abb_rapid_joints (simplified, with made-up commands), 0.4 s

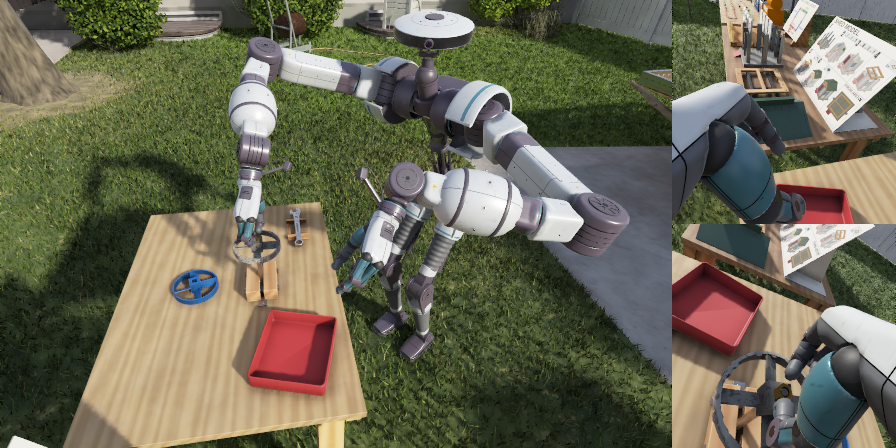R joints 131 31 -118 96 86 -37 32, 786 3 1066, 0 0 -100, 77 63 0, 13, tips 24 35 133, 26 82 135, 9 54 92. L joints 91 69 -62 120 40 -79 122, 758 361 1168, 55 -34 -76, -52 -86 1, 34, tips 21 -20 153, 22 -95 154, 8 -54 93. Torso joints 492. Base. Camera 1174 859 1786, -51 -63 -59, -78 62 1
T_ROB_R: MoveAbsJ [130.8,30.9,-118.4,96.5,85.8,-36.9,31.8], v10, fine, tool0;
T_ROB_R: g_MoveTo 13.1;
T_ROB_R: Set_thumb [24.2,34.6,133.2];
T_ROB_R: Set_index [25.7,82.0,135.2];
T_ROB_R: Set_middle [8.7,54.1,92.4];
T_ROB_L: MoveAbsJ [91.0,69.0,-62.4,119.7,40.2,-79.1,121.7], v10, fine, tool0;
T_ROB_L: g_MoveTo 33.9;
T_ROB_L: Set_thumb [21.4,-20.3,153.3];
T_ROB_L: Set_index [21.8,-94.7,154.5];
T_ROB_L: Set_middle [8.5,-54.4,93.4];
Set_torso [491.8];
Set_base [0.0,0.0,0.0];

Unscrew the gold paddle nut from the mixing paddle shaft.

T_ROB_R: MoveAbsJ [131.1,26.9,-117.4,100.9,65.4,-57.1,80.3], v50, fine, tool0;
T_ROB_R: g_MoveTo 12.9;
T_ROB_R: Set_thumb [24.3,35.0,133.4];
T_ROB_R: Set_index [25.6,81.8,135.1];
T_ROB_R: Set_middle [8.7,54.2,92.6];
T_ROB_L: MoveAbsJ [90.9,69.1,-62.5,119.6,40.3,-79.0,121.7], v10, fine, tool0;
T_ROB_L: Set_thumb [21.7,-20.1,153.3];
T_ROB_L: Set_index [21.6,-95.0,154.5];
T_ROB_L: Set_middle [8.5,-54.4,93.8];
Set_base [-0.1,0.0,0.0];
